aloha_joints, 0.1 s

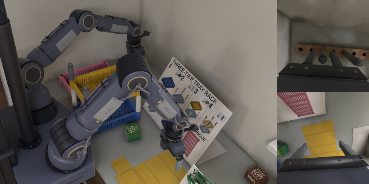R joints 0 33 -23 109 -12 34 -1, 418 -327 107, 0 0 -100, -15 -99 0, 110. L joints 10 68 -3 45 -18 54 -3, 690 316 65, 18 0 -98, 2 -100 0, 51. Torso joints 511. Base. Camera -212 -965 1238, 43 61 -67, 83 -55 4
[0.180, 1.183, -0.055, 0.792, -0.314, 0.938, -0.044, 0.46, -0.006, 0.573, -0.408, 1.906, -0.207, 0.594, -0.010, 1.00, 0.511, 0.000, 0.000, 0.000]

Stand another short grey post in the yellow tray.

[0.180, 1.183, -0.055, 0.793, -0.314, 0.939, -0.044, 0.10, -0.006, 0.573, -0.408, 1.906, -0.207, 0.595, -0.010, 1.00, 0.511, 0.000, 0.000, 0.000]
